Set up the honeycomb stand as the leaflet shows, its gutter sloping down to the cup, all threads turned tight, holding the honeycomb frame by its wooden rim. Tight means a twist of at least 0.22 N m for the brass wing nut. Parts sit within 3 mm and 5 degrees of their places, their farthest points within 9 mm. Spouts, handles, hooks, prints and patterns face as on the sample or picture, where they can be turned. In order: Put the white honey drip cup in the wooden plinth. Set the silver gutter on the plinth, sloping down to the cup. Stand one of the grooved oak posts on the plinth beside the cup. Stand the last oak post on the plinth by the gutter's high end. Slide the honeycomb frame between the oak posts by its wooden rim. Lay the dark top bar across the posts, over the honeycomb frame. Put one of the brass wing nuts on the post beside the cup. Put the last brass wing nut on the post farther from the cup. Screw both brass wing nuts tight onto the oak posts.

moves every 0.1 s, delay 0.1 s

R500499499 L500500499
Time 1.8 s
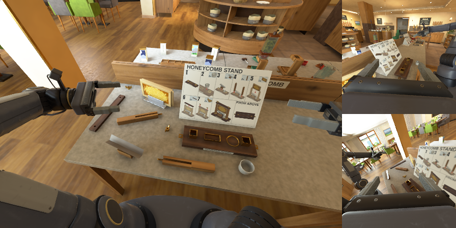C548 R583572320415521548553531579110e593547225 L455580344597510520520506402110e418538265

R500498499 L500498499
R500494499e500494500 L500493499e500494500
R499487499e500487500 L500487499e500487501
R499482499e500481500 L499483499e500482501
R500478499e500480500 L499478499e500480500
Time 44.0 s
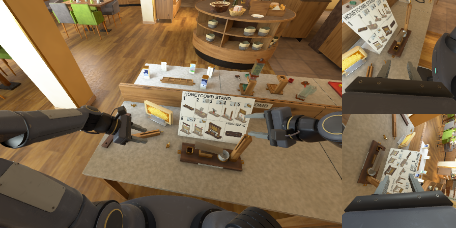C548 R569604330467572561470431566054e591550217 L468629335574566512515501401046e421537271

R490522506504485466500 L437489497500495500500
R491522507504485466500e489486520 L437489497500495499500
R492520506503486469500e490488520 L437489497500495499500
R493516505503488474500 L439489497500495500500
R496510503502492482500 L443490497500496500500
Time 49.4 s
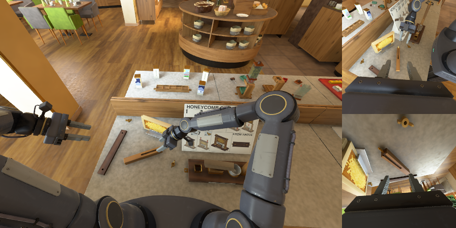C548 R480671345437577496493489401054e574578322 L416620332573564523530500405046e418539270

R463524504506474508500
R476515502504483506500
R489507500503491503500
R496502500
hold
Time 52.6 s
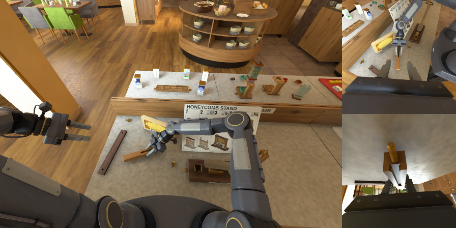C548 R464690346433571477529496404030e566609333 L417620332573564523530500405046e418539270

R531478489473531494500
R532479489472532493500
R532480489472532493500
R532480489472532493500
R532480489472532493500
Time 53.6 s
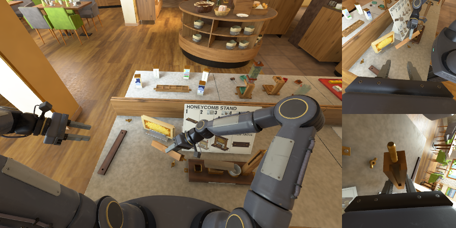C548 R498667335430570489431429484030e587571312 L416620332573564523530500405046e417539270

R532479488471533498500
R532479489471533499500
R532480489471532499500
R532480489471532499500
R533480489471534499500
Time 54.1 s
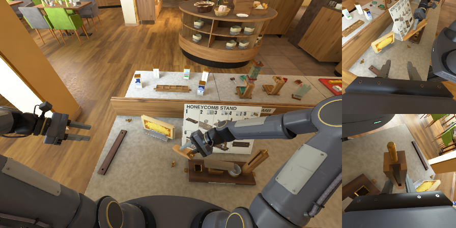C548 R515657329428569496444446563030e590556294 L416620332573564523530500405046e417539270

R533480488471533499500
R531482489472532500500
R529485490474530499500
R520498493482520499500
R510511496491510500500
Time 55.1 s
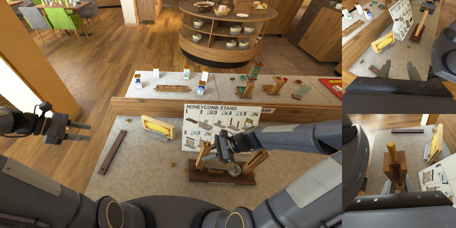C548 R535652323429570504506500600030e589546279 L416620332573564523530500405046e417539270

hold
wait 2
R500501499
R500503499500501499500
R499505499
R499507499
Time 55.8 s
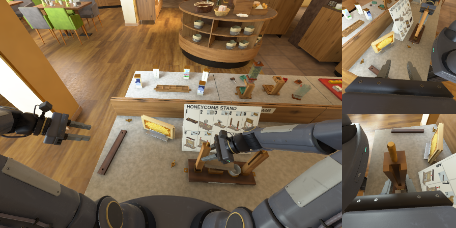C548 R535653323429571504506500600030e589546279 L416620332573564523530500405046e417539270

R499508499
R500508499
R500508498
R500510499
R500513499500500499500
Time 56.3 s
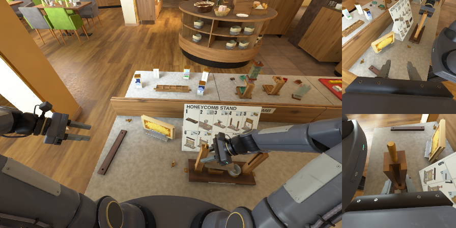C548 R534657323430571504506500600030e590548283 L416620332573564523530500405046e417539270

R500514499
R501513499
R501512499
R500509499
R500506499
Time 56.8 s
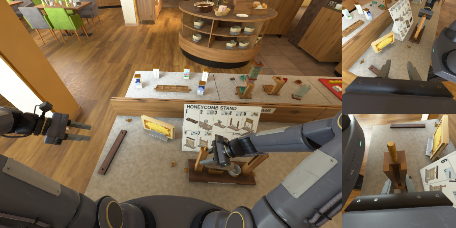C548 R534662323430571504506500600030e592552287 L416620332573564523530500405046e417539270

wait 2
R500508499
R500509499
R500510499
R500511499
hold
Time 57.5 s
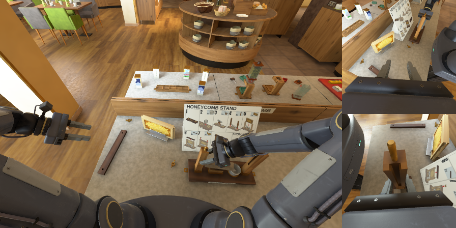C548 R535663323429571504506500600030e592552288 L416620332573564523530500405046e417539271

hold
hold
R500507499
R500505499
R500503499
R500501499500500499516
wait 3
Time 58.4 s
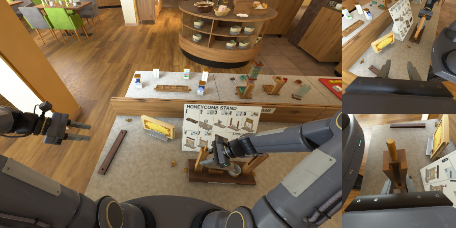C548 R535663323430571504506500600038e592552288 L416620332573564523530500405046e417539270

R500500499
hold
R500499499
R500495499
R500487499
R500471499
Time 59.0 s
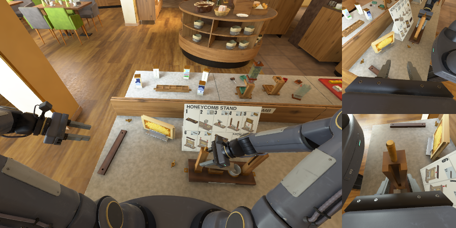C548 R534663323430571504506500600046e592552287 L416620332573564523530500405046e417539270

R499455499
R498448499
R498451499
R499465500
R500482499
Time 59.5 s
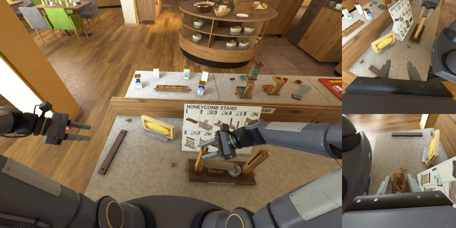C548 R534640323430571505506500600046e584540269 L416620332573564523530500405046e417539270

R500493499
R501498499500500500500
hold
R500499499500500500467
hold
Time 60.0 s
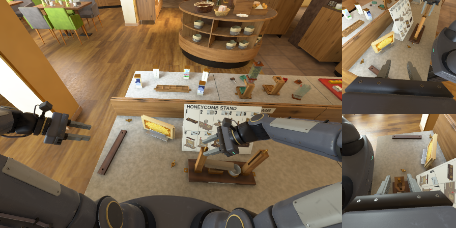C548 R534635323430571504506500600046e583539265 L416620332573564523530500405046e417539270

hold
R501500499
hold
hold
hold
R500501499
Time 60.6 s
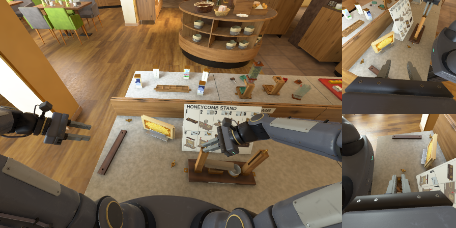C548 R534635323430571504506500600013e583539265 L416620332573564523530500405046e417539270

R500502499
R500504499
R500506499
R500507499
R499506499
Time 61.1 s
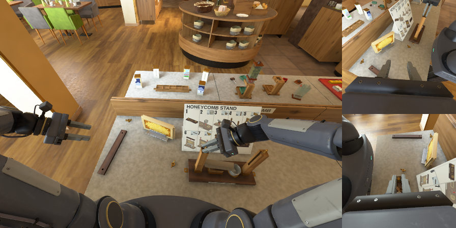C548 R533637323430571504506500600013e584540267 L416620332573564523530500405046e417539270

R499508499
R498510499
R498511499
hold
hold
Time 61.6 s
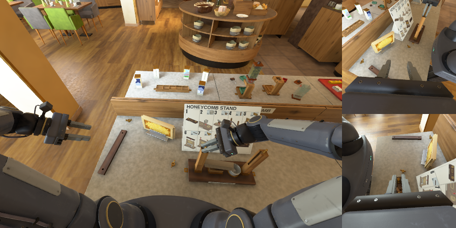C548 R533638324429570505506500600013e584540268 L417620332573564523530500405046e417539271

hold
R500513498
hold
R500514498
R499515499
hold
R500515498
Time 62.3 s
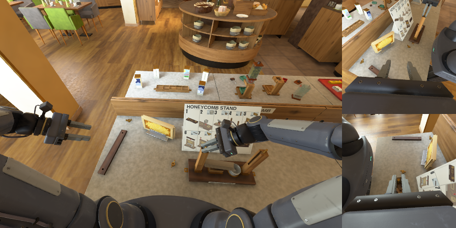C548 R533638324428570505506500600013e584540269 L417620332573564523530500405046e418539271

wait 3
R501513499
R502510499
R502507498
R502503498
R502500498
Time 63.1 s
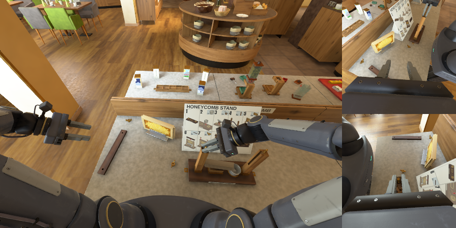C548 R533637324429570505506500600013e584540268 L417620332573564523530500405046e417539270

R501499499
R501499499
hold
hold
R500491498
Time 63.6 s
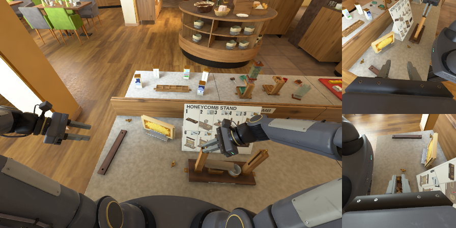C548 R534637323430571504506500600013e583540266 L416620332573564523530500405046e417539270

R500483499500500500537
R496477504500501500500
R490476511500502499500
R477488524500503498500
R466501537500505498500
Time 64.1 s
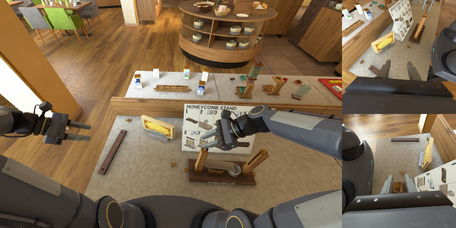C548 R530627327431572506509500600040e582538262 L416620332573564523530500405046e417539270

R461509545499506498500
R459511546499507498500
R459511545500507497500
R460510545501507497500
R459510546500507497500e473515544
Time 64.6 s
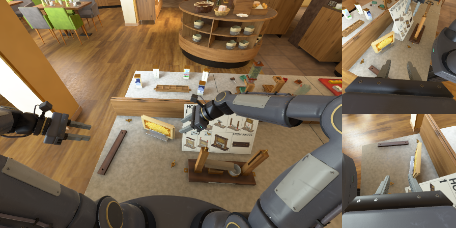C548 R508632352436576512520501598050e576543284 L416620332573564523530500405046e417539270

R460511546500507497500e469517541
R460511545500507498500e462518537
R460511545500507498500e458520533
R461512544500506497500
R466515540500506497500
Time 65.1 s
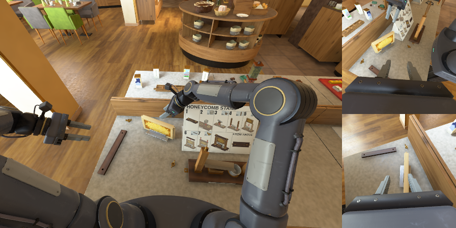C548 R486638377442579518531502595050e558552305 L417620332573564523530500405046e418539270

R477525528501506498500
R491534514501506498500
R499531505500505499500
R501520501501503499500
R501510499
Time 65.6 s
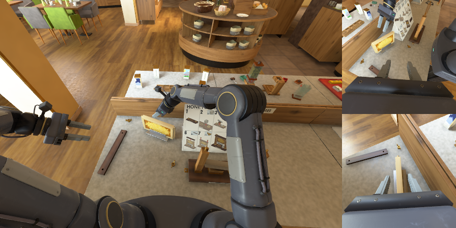C548 R478652387447581523540501592050e543563316 L417620332573564523530500405046e418539269

R501503499
hold
hold
hold
R500507498
R499515498
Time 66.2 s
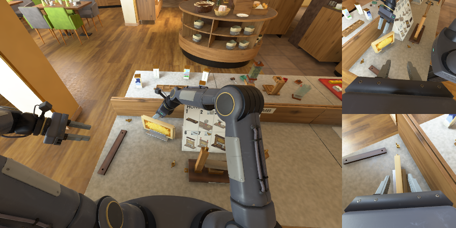C548 R478654388447582524541499591050e542564316 L417620332573564523530500405046e418539270

R498523498
R498526499499500501500
R497527499
R497523500500500500460
R498516500501500500460
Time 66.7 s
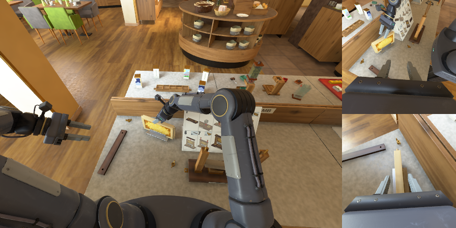C548 R476666387447581523541501591050e542571321 L417620332573564523530500405046e418539270

R500508500501500500460
hold
R501500499500500500464
hold
hold
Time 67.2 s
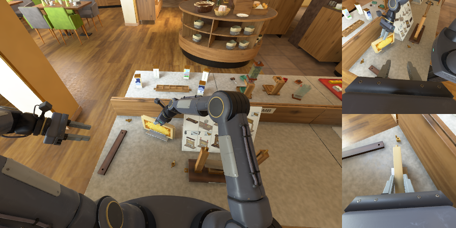C548 R475671388447581523541500591024e541574323 L417620332573564523530500405046e418539270

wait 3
R500495499
R500489499
R500476499
R501465499
R502453499500499500500
R501446499500497500500
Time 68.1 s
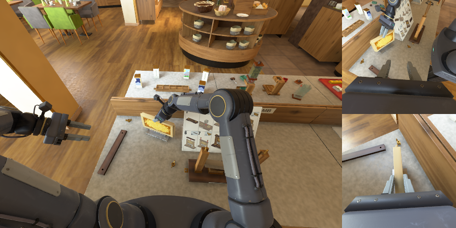C548 R475663387447582523540500591024e540569320 L417620332573564523530500405046e418539269

R500439500501496501500
R501439499501496501500
R505440497501496501500e509482485
R509444494500496500500e512484486
R519454488500496500500e517483484
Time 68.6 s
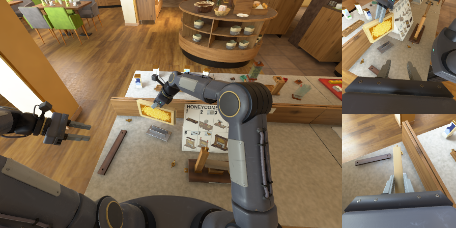C548 R476632387446582520534500594024e543557310 L417620332573564523530500405046e418539269

R529465481501495501500
R541477475501495501500
R549484471500496500500
R553489468500496500500
R553490467500496500500
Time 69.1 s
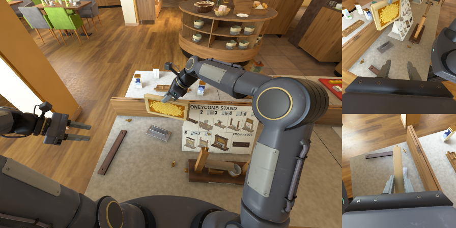C548 R493615376444581515526500596024e557546298 L417620332573564523530500405046e418539270

R553490467499495500500
R555490467499495500500
R554491468500496500500
R553491468500496500500
R555490467500495500500
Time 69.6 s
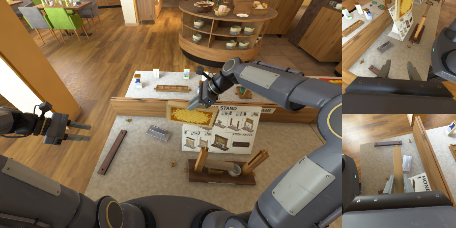C548 R522610359443581510518500598024e573540280 L416620332573564523530500405046e417539270

R554490467500495500500
R554491467500496500500
R554491468500496500500
R549491470500496500500
R543492474500496500500
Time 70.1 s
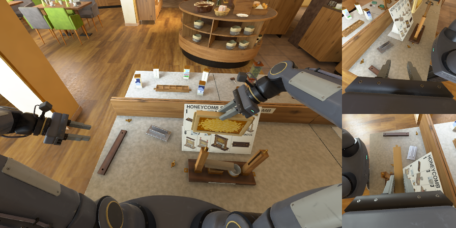C548 R551605342442581506510500599024e580537263 L416620332573564523530500405046e417539270

R529495483
R516497491
R506498496
R502498498500499500500
hold
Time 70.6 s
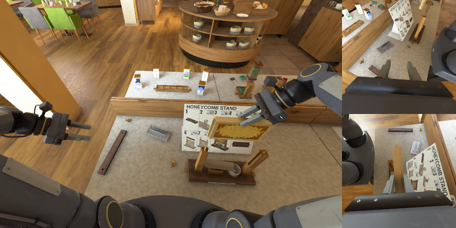C548 R564603334442581504507500600024e580537258 L416620332573564523530500405046e417539270

hold
hold
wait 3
R500499497
R500500494
R500502489
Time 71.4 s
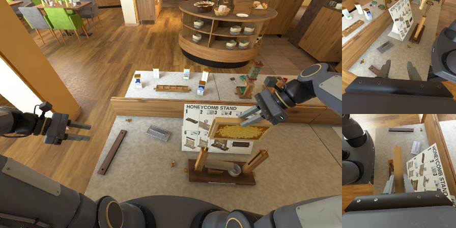C548 R564604333442581503506500600024e580537257 L416620332573564523530500405046e417539270

R499504483
R499506478
R499507476500499500500
R499507481
R499506487
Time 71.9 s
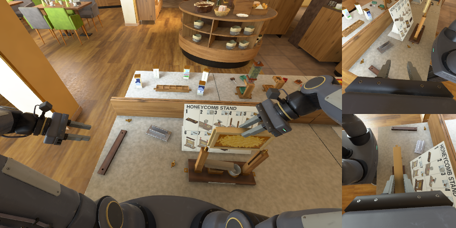C548 R564607324442581503505500600024e579536250 L416620332573564523530500405046e417539270

R500506493
R501506497
R501506499
R500504499
R500502499
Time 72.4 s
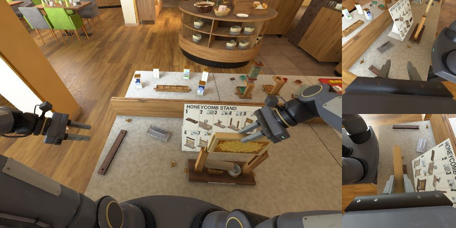C548 R563612321442581503505500600024e579536249 L416620332573564523530500405046e417539270

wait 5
R500498498
hold
hold
hold
R500501499
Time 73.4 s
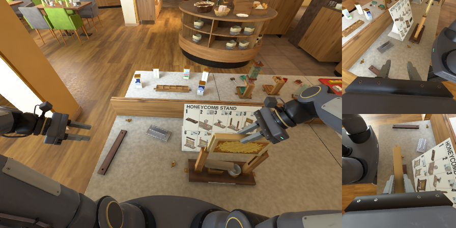C548 R563612321442581503505500600024e579536249 L416620332573564523530500405046e417539270

R500505499
R500513498
R500521498
R501527498
R501530498
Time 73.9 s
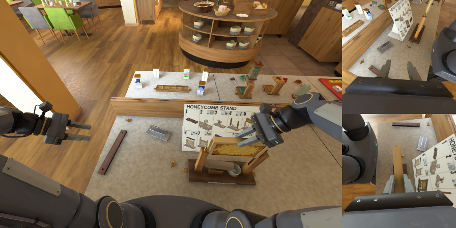C548 R563620321442581503505500600024e580537251 L416620332573564523530500405046e417539270

R500531498
R500530498
R500529498
R500526498
R500518498
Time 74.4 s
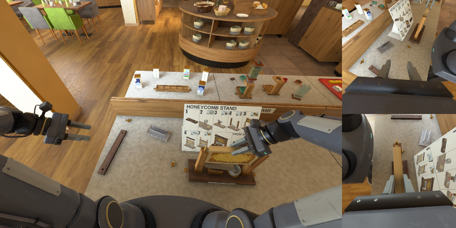C548 R563637321442581503505500600024e582538261 L416620332573564523530500405046e417539270

R501512498
R501506499
R500503499
hold
hold
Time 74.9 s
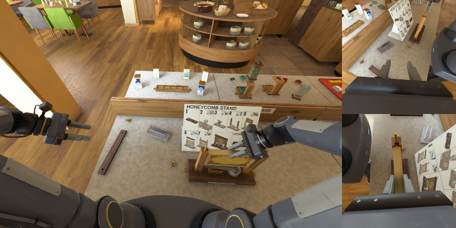C548 R563643321442581503505500600024e583539266 L416620332573564523530500405046e417539270

hold
R500500499499500501518
hold
R500500498500500500500
hold
hold
